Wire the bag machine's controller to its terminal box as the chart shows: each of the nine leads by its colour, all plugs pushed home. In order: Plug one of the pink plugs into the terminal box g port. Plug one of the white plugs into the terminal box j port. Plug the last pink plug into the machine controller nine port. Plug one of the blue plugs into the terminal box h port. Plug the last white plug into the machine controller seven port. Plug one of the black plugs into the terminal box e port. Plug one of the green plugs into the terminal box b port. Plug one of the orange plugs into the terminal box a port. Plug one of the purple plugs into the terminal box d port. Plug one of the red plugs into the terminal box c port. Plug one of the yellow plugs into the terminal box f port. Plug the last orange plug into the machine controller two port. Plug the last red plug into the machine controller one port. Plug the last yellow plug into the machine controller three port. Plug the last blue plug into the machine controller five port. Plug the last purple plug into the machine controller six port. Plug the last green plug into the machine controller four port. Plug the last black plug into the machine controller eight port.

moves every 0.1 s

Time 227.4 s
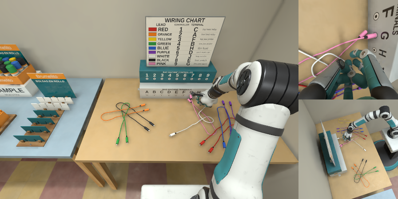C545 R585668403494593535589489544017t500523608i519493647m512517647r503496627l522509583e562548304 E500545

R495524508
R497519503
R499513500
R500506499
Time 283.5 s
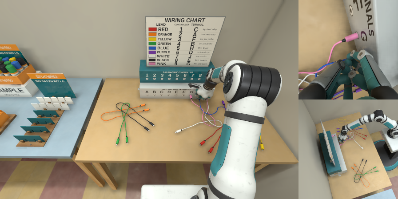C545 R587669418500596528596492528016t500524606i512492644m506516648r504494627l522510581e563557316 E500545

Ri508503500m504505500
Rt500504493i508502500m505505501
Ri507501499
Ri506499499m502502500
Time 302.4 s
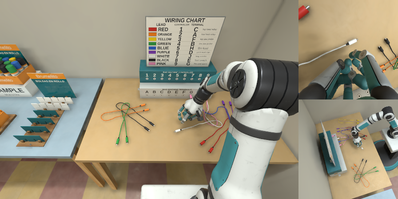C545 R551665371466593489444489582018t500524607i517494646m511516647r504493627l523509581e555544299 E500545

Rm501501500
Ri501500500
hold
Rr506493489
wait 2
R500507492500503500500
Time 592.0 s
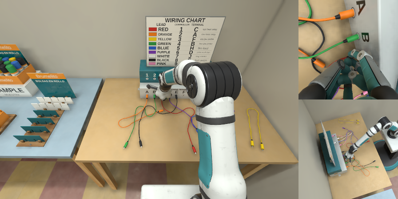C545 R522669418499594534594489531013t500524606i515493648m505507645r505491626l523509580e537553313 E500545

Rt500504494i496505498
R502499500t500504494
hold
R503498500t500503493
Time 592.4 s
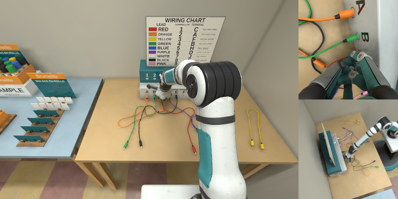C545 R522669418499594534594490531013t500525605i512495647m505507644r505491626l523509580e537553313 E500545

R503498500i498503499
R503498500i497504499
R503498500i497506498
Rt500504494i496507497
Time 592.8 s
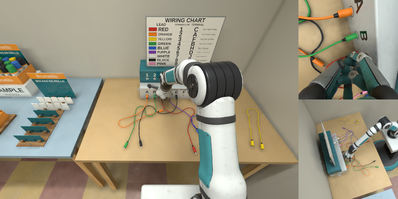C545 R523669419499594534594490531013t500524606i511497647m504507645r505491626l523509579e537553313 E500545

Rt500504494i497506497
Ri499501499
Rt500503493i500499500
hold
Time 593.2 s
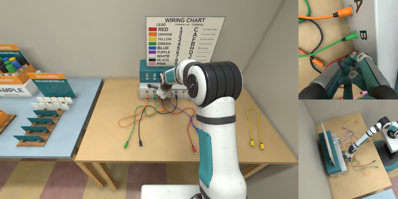C545 R523669419499594534594490531013t500524605i511497647m504508645r505491626l523509580e537553313 E500545

Ri500499500
hold
Rt500504494
Rt500504494
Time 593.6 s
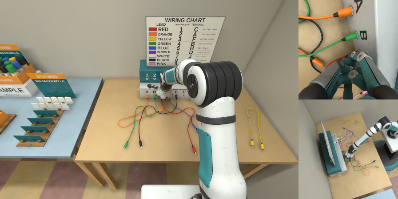C545 R523669419499594534594490531013t500524606i512496647m504507645r505491626l523509580e537553313 E500545

hold
Rt500503493
R501499499500501500500
R501497499499503500500
R500495497498503500500
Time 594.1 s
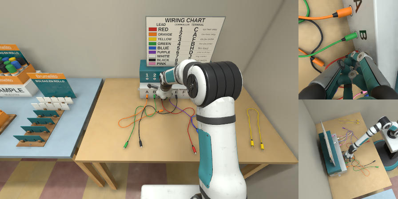C545 R523668419500594534595490529013t500524606i512496647m504507645r505491626l523509580e537553313 E500545

R499496494t500504494
R499498490t500504494
R499499487
R499500487t500503493
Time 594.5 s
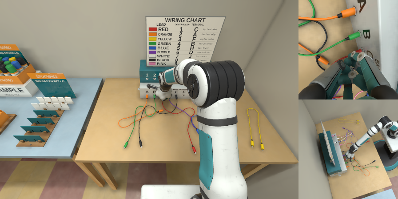C545 R522668415500594533595490528013t500524605i512496647m504507645r505491626l523509580e537551311 E500545

R500502489
R500502493
hold
Rt500504494
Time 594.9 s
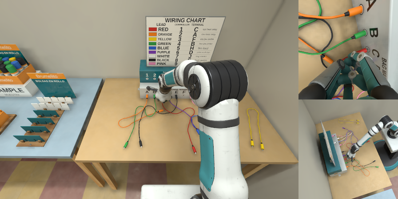C545 R522669412500594533595490528013t500524606i512496647m504507645r505491626l523509580e537550310 E500545

Rt500504494
hold
Rt500503493i506498500m505505500
hold
Ri506498500
Rt500504494i506498500m504505500
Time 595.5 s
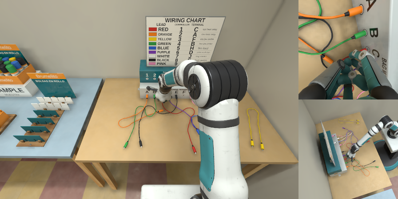C545 R522669412500595533595490528016t500524605i517494647m508511644r505491626l523509580e537550310 E500545

Rt500504494i506498500m504506500
Rt500504494i506498500m505507501
Ri507498500m506508502
Rt500503493m505507502
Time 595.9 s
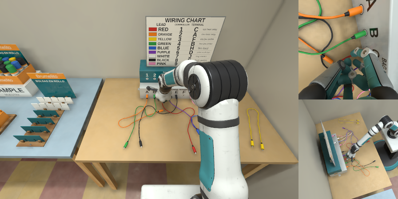C545 R522669412500595533595490528022t500524605i523492646m513518645r505491626l523509580e537550310 E500545

Rt500503493
hold
hold
R502502499
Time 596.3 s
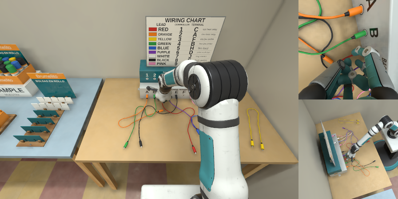C545 R522669412500594533595490528026t500524605i527491646m516523646r505491626l523509580e537550310 E500545

R502506500
R502507500t500504494
R501506501t500504494
R501505502t500504494
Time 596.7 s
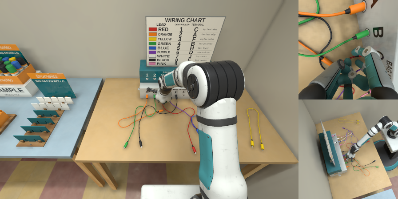C545 R522672413500595533595490528026t500524607i527491646m516523646r505491626l523509580e537552311 E500545

R501504502
R501501501
hold
Rr507493488
hold
Rr507493488
Rr507493488
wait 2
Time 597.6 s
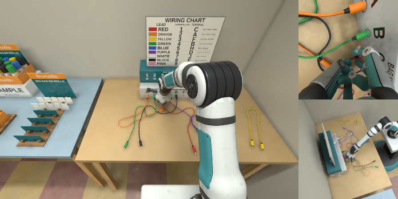C545 R522673413500595533595490528026t500524607i527491646m516523646r505491626l523509579e536553312 E500545

R501499502
R501499504
R501499504
R501498503
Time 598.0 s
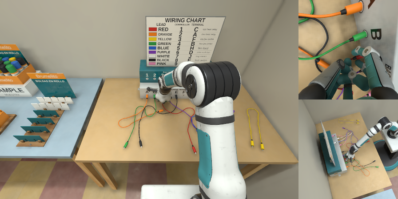C545 R522673415500595533595490528026t500524607i527491646m516523646r505491626l523509579e536553313 E500545

hold
R501499500
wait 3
Ri494502501m496495500
Rm496495501
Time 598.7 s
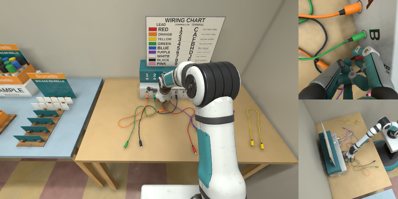C545 R523673416500595533595490528026t500524608i526491647m516522646r505491626l523509579e536554314 E500545

Ri494502501m496495500
Ri494502500m496495500
Ri494503500m496494500
Ri494503500m497494500
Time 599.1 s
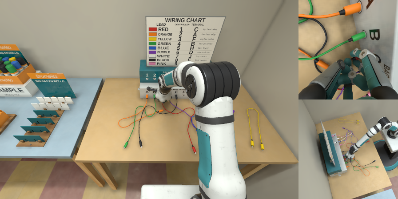C545 R523673416500595533595490528021t500524606i520493648m511517647r505491626l523509579e536554314 E500545

Ri494504500m498493500
Ri494504500m498493499
Ri495505499m498493499
Ri495505499m498493499
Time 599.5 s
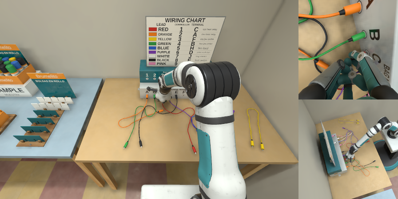C545 R523673416500594533595490528018t500524607i515494649m509513648r505491626l523509579e536554314 E500545

Ri495506499
Ri494507498m499493499
Rm498492498
R501497499
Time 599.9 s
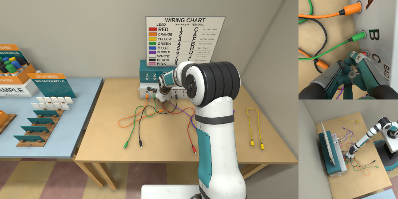C545 R522673416500594533595490528017t500524606i514495650m508512650r505491626l523509580e536554314 E500545

R501495500
R501494501
R501494503
R501495505
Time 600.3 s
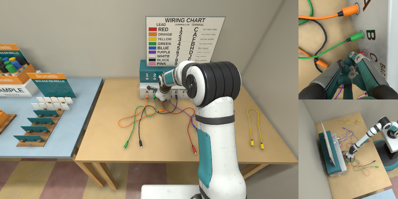C545 R523671416500595532595490528016t500524607i510494649m505511649r505491626l523509580e536553314 E500545

R501496507
R501496508
R501496509i502507500m505495500
R501497510t500503493i504507501
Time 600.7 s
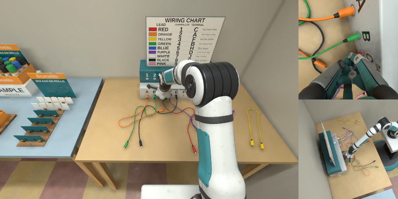C545 R523670419500595532595490528014t500524606i506493647m501509647r504491626l523509580e536554315 E500545

R501497510t500503493i503508500m506495500
R501497509
hold
Rt500504494
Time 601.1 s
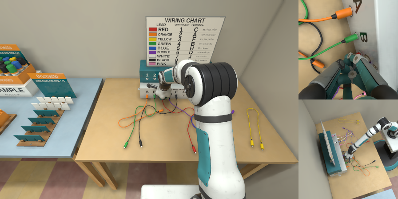C545 R523670420500595532595490529013t500524606i504492646m498508646r504489625l523509580e536555316 E500545

Rr508494488
hold
Rt500503493
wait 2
R500498507
R500499507
R500500507
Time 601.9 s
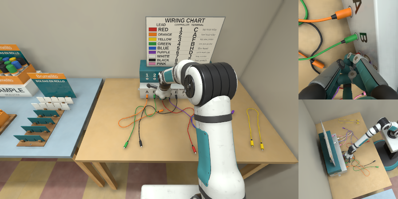C545 R522670420500595532595490529013t500524606i503492646m497508646r504489625l523509580e536555316 E500545

R499500507
hold
hold
hold
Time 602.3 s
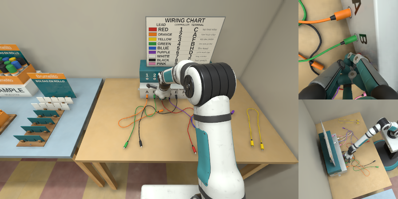C545 R522671420500595532595490528013t500524605i504492646m498509646r504490625l523509580e536556317 E500545

hold
hold
hold
hold
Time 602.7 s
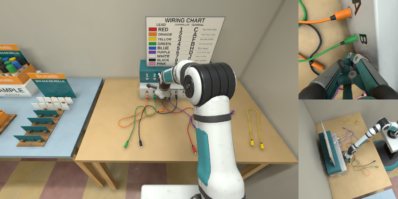C545 R522671421500595532595490528013t500524604i504492646m498509646r504490625l523509580e536556317 E500545

R501497505
R501497506
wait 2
R501497505
R501498501
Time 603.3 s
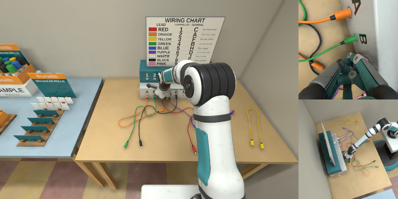C545 R522671421500595532595490528013t500524606i504492646m498509646r504489625l523509579e536556317 E500545

R502498497
R502499494
R502500493t500504493i501509499m505494499r508494488
R501500494i497509497m502492497
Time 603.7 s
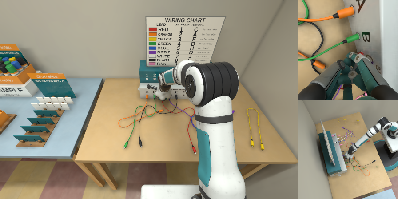C545 R522671418500595533595490528015t500524605i510494649m504511649r505490625l523509579e536554314 E500545

R501499495t500504494i494508496m499490496
R501499496t500504494m497490495
Rt500504494
hold
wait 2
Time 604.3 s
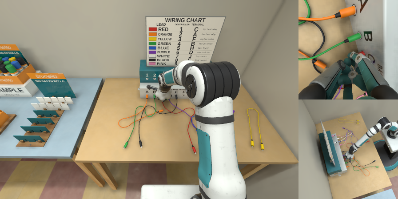C545 R522671417500594533595490528016t500525606i511495649m505511649r505490626l523509579e536554314 E500545

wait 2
Ri506498501m504505501
hold
Ri506498501
Rt500503493i506498500m503504500r507493488
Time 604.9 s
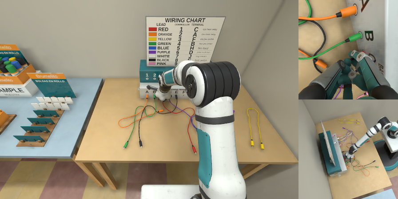C545 R522671417500595533595490528019t500525605i516493650m508515650r504491626l523509580e536554314 E500545

Rt500503493i503500499m502502499
Ri503500499m503502499
Ri500501498m502500498
Rt500504494m501499499
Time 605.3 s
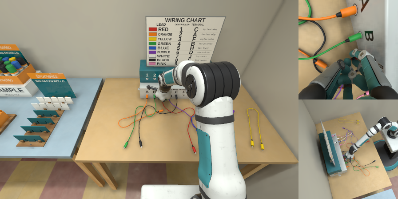C545 R522671417500595533595490528020t500524606i519493648m510517648r504490626l523509579e536554314 E500545

Ri499501499
Rt500504494
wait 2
R501489492m501499499
R502478483499500500500i500501500
R504475469497498500500i500501499
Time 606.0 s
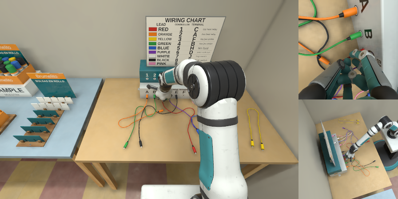C545 R523667414500595532595490528020t500524607i518494648m511515647r504490626l523509579e537550309 E500545

R507479458496495500500i501500499m501501499
R514486455497489500500
R521492456498482500500
R526496458498479500500
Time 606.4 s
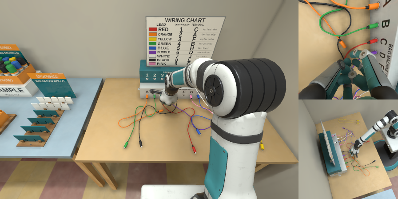C545 R528660395496596528589491544021t500524607i519494647m512516646r504490626l523509579e541541295 E500545

R528498460499478500500
R530499463499477500500
R532499466499476500500
R534499471499475500500
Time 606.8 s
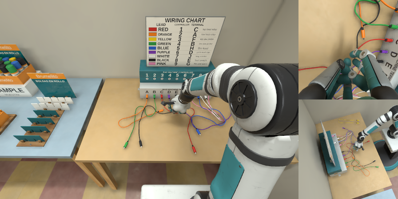C545 R540660379486596524569492572021t500524608i519494647m512516646r505490625l523509579e547537284 E500545

R537499475500475499500
R539499478500475499500
R539498479500475500500
R539498480499474500500
